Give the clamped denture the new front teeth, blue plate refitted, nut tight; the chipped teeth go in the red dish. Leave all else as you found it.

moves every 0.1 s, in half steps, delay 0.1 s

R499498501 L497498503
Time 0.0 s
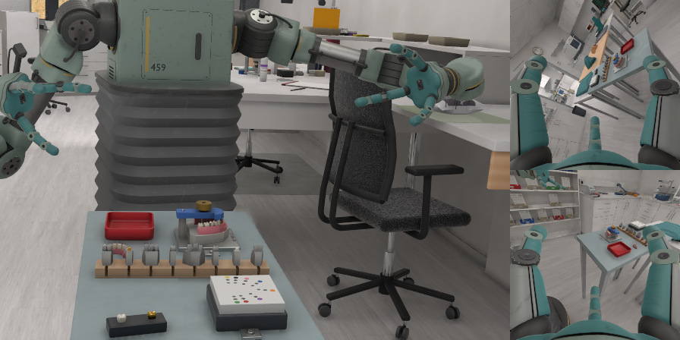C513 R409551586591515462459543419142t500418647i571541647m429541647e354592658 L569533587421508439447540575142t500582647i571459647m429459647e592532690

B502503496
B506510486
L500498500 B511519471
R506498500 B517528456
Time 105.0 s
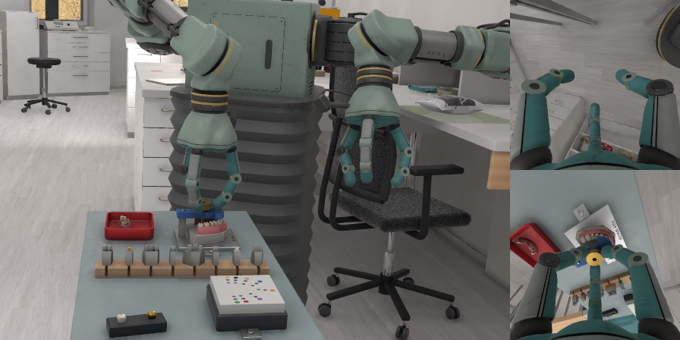C513 R484576525500600500563500422029t500477647i519510647m480512647e441488574 L552563530500594467435525572070t500543647i537479647m463478647e618511574

Rt500498499
R498498504500492500500
R498498504500456500500
R500498503500414500500
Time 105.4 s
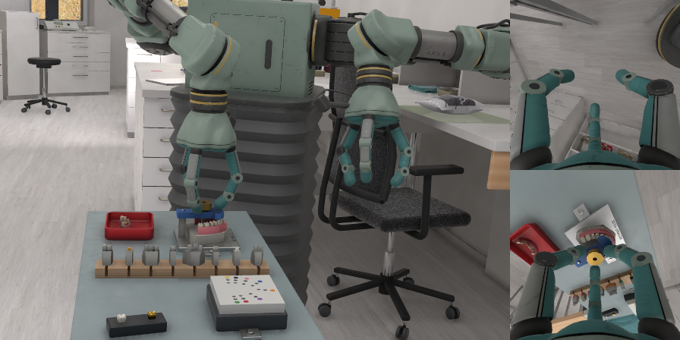C513 R484575525500600500565500424033t500476646i521512647m479512647e440488574 L552563530500594467435525572070t500543647i537479647m463478647e618511574

R500498503500382500500
R497498503500372500500
R497498503500370500500
R497496503500370500500
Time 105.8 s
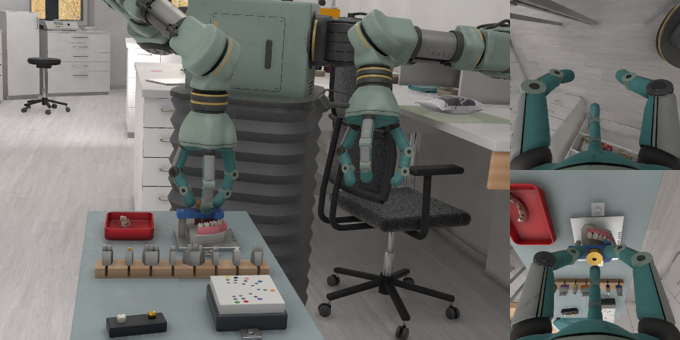C513 R484576525500600500598500482033t500475646i521512647m479512647e439489573 L552563530500594467435525572070t500543647i537479647m463478647e618511574

R498496504500368500500
R498496504500368500500
R498498504500368500500
R498498504500370500500
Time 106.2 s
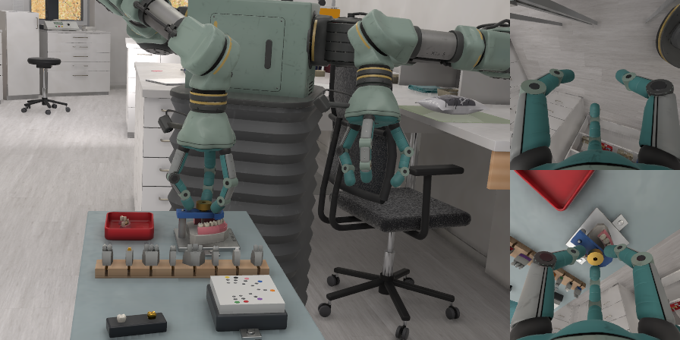C513 R484575525500600500582500558033t500475646i521512647m479512647e438491573 L552563530500594467435525572070t500543647i537479647m463478647e618511574

R498498504500370500500
R498498504499370501500
R500498503499370501500
R500498503500370500500
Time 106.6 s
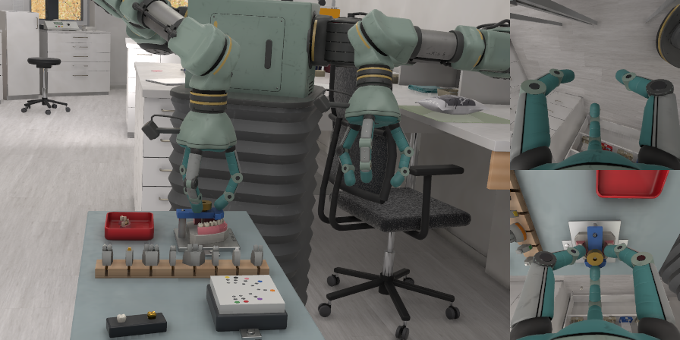C513 R484576525500600500516500599033t500475646i521512647m479512647e438491573 L552563530500594467435525572070t500543647i537479647m463478647e618511574

R499498501500368500500
R497496503500368500500
R497496503500370500500
R498496504500370500500
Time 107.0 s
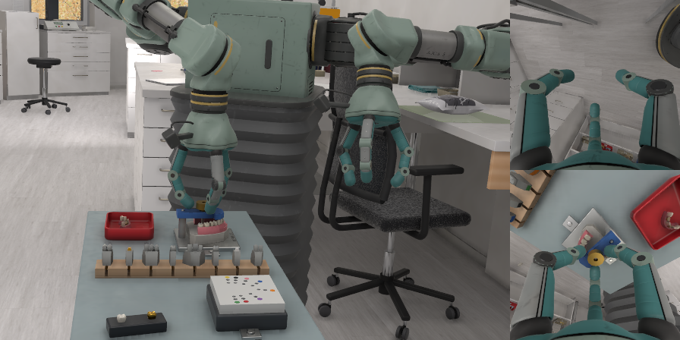C513 R484576525500600500441500581033t500475646i521512647m479512647e437492573 L552563530500594467435525572070t500543647i537479647m463478647e618511574

R498498504500370500500
R497498503500368500500
R497498503500368500500
R497496503500370500500t500504500i496498500m505497500
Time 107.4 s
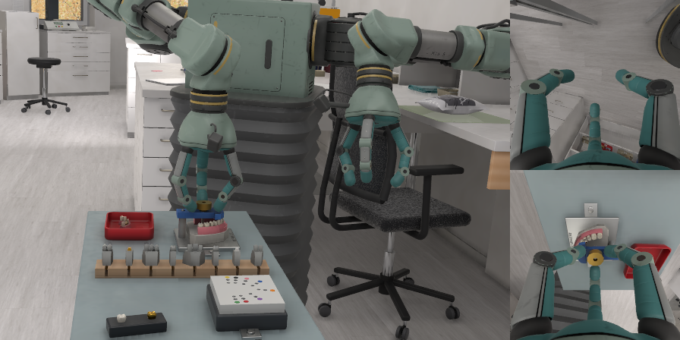C513 R484576525500600500401500514033t500475646i521512647m479512647e437493573 L552563530500594467435525572070t500543647i537479647m463478647e618511574

R498496504500370500500
R498498504500376500500t500504500i495497500m505497499
R498498504500412500500t500505500i495497500m506497499
R500498503500464500500i495497500m501499499
